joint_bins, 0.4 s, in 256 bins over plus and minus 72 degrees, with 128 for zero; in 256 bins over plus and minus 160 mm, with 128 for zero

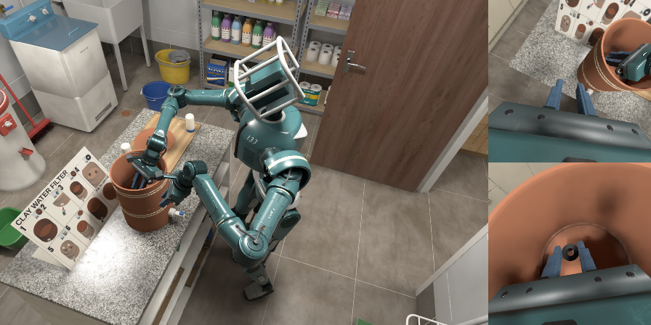R joints 80 32 -87 100 -122 62 44, 558 -48 1025, 51 29 -81, 50 -87 0, 30. L joints 94 51 -79 125 -108 80 55, 464 137 1152, 54 -20 -82, -35 -94 0, 26. Torso joints 470. Base. Camera 460 878 2116, -24 -64 -73, -95 30 5

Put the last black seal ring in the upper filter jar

124 126 126 123 124 124 128 46 128 128 128 128 128 128 128 61 128 128 128 128
